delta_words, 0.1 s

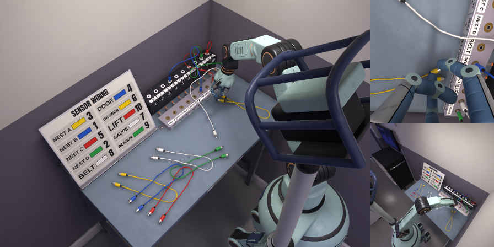R 167 1138 1007, -13 99 -8, -41 2 91, 26, tips 0 28 103, 15 9 146, -15 8 146. Base. Camera 1240, 0 80 60, 100 0 0

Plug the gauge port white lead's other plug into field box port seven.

R left 17 down 7 near 30 tipnear 12 cw 3 tipright 7 close 1t500500500i500500499m500500500
